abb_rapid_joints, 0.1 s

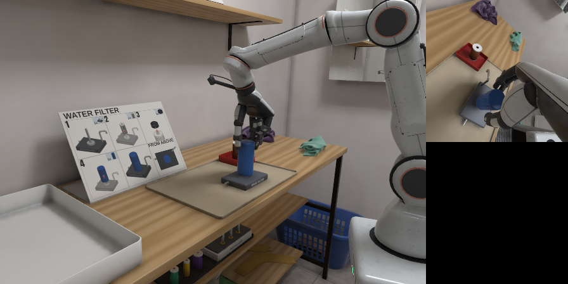R joints 15 11 97 -55 92 74, 538 -214 967, 3 17 -98, -32 -93 -18, 74, tips 22 19 177, 34 114 178, 9 114 178, -14 57 88, -31 56 82. Torso joints 406. Base. Camera 282 806 1240, 34 -91 -25, -93 -35 2
MoveAbsJ [14.6,10.8,97.0,-54.9,92.0,73.7], vmax, fine, tool0;
g_MoveTo 73.6;
Set_thumb [21.7,18.9,176.8];
Set_index [33.8,113.6,178.2];
Set_middle [9.2,114.1,178.0];
Set_ring [-14.0,57.0,87.9];
Set_little [-30.7,55.7,82.0];
Set_torso [406.2];
Set_base [0.0,0.0,0.0];

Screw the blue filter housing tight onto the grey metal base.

MoveAbsJ [18.6,6.1,101.7,-44.8,76.9,52.6], vmax, fine, tool0;
g_MoveTo 73.8;
Set_thumb [21.8,18.4,176.9];
Set_index [33.5,114.3,178.2];
Set_middle [9.3,114.1,178.0];
Set_ring [-14.1,57.3,90.3];
Set_little [-29.8,55.6,83.8];
Set_base [0.0,0.1,0.0];
